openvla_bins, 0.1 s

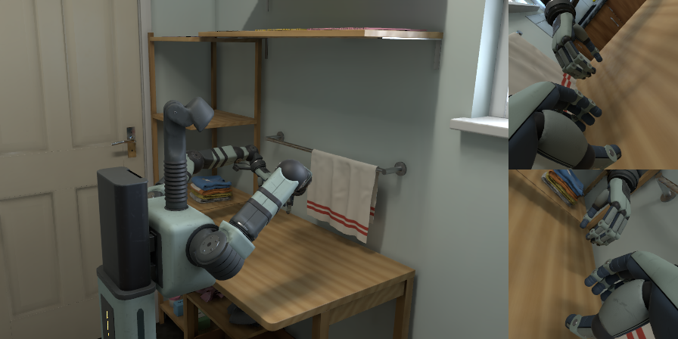R 121 140 1831, -8 88 46, -12 -47 88, 37, tips 12 15 104, 18 64 105, 3 64 105, -11 65 102. L 53 105 1967, 10 99 4, -63 3 77, 37, tips 12 -15 104, 18 -64 105, 3 -64 105, -11 -64 102. Base. Camera 726, 1 -97 -25

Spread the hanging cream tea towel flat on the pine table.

133 129 122 130 133 134 121 128 128 128 128 128 128 128 128 128 128 128 128 129 128 128 122 121 128 120 128 128 128 128 128 128 128 128 128 128 128 128 128 128 128
